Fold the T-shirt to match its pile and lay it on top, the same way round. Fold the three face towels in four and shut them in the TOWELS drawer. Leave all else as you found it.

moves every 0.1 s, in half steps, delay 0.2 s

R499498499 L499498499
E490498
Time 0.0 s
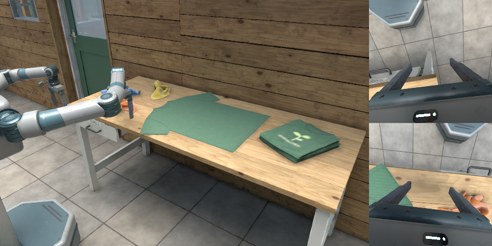C528 R402697659500600500423500564128e404641575 L277710723500600500423500564128e193653730

E465492
E431484
E400476
E381472
E379471
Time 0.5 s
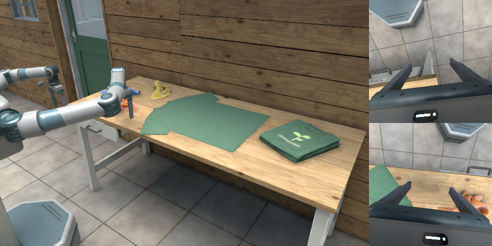C528 R401697659500600500423500564128e404641575 L277710723500600500423500564128e193653730

E395475
E427483
hold
hold
L500498498
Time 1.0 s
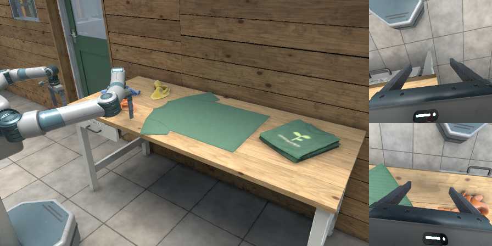C528 R401697659500600500423500564128e404641575 L277710723500600500423500564128e193653730

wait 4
R500496498 L500496498
R500490498e500494502 L500490498e504494502
R500480498e500486502 L498480498e504482502
R498468498e498470506 L498468498e504472502
R498458498e498462504 L498458498e504462500
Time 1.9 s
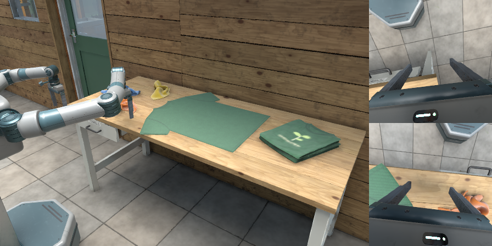C528 R402696659500600500423500564128e404640575 L277710723500600500423500564128e193652730

R498446498e498454506 L500446498e504454500
R500434498e498446506 L500434500e504444500
R500436498e498446506 L500436498e504444500
R500442498e498448506 L498442498e504448500
R498448498e498452506 L498448498e504452500
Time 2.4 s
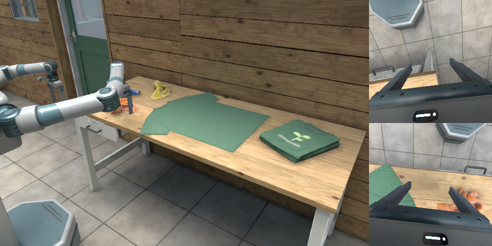C528 R402687659500600500423500564128e404630575 L277700723500600500423500564128e193643730

R498454498e500458504 L498454498e504458500
R498448498e500452504 L500448498e504452500
R500444498e500448504 L500444498e504448500
R500440498e500442504 L500440498e504442500
R500436498e498440506 L498434498e504440500
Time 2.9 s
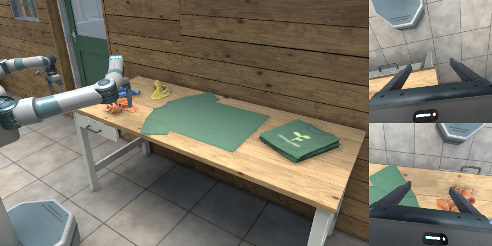C528 R401677659500600500423500564128e404620575 L277690723500600500423500564128e193633730

R498440498e498444506 L498440498e504444500
R498442498e498448506 L498444498e504448500
R498450498e500454504 L498450498e504452500
R498446498e500450504 L500446498e504448500
R500442498e500446504 L500442498e504444500
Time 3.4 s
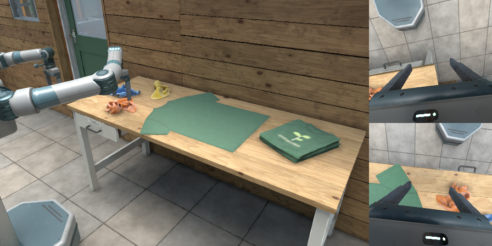C528 R402665659500600500423500564128e404609575 L277678723500600500423500564128e193622730

R500438498e498440504 L500438498e504440500
R500444498e498446506 L500444498e504448500
R498446498e498450506 L498446498e504452500
R498448498e500454506 L498448498e504454500
R498446498e500450506 L498446498e504448500
